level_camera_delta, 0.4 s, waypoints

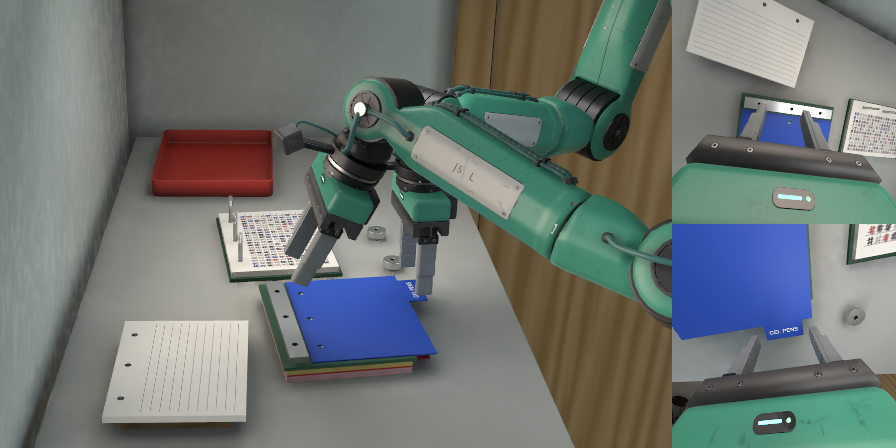R 119 618 1310, 0 100 1, -19 -1 98, 72. L -28 548 1183, -44 90 4, -19 -13 97, 50. Base. Camera 668, 1 39 92, 100 -3 0

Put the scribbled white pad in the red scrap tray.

R469458539497501509536 L497507558502501501499 B500500500
